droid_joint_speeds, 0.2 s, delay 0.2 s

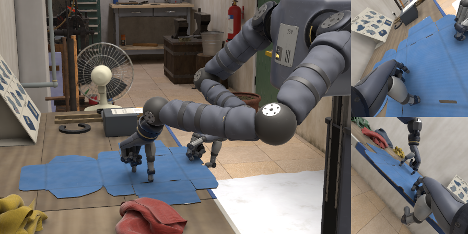R joints 37 39 -104 126 -39 -77 93, 364 -42 809, 46 15 -87, 83 27 49, 31, tips 16 15 108, 16 79 108, 6 44 74, -10 40 66, -22 39 60. L joints 53 31 -66 85 74 -56 -27, 550 56 837, 1 0 -100, -35 94 0, 50, tips 15 -1 125, 15 -89 125, 6 -44 73, -10 -40 65, -21 -40 59. Torso joints 708. Base. Camera 817 1547 1372, -23 -94 -24, -97 24 0

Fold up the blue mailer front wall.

[0.13, 0.02, 0.13, -0.06, 0.20, 0.15, -0.03, 0.68, 0.000, 0.000, 0.000, 0.000, 0.000, 0.000, 0.000, 0.000, 0.000, 0.000, 0.000, 0.000, 0.000, 0.000, 0.000, 0.00, 0.00, 0.00, 0.00, 0.00, 0.00, 0.00, 0.69, -0.006, 0.048, 0.002, -0.004, -0.047, 0.005, 0.000, 0.000, -0.007, 0.000, 0.000, -0.007, 0.003, 0.000, -0.007, 0.000, 0.000, 0.000, 0.00]
